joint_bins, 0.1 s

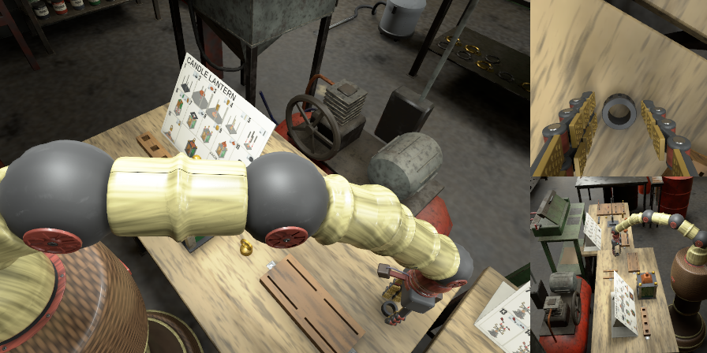R joints 47 67 18 46 0 49 24, 559 -568 24, 0 0 -100, -94 -33 0, 52. Torso joints 351. Camera 139 -424 863, 51 34 -79, 61 -79 6

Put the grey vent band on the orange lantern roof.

128 128 128 128 128 129 128 63 128
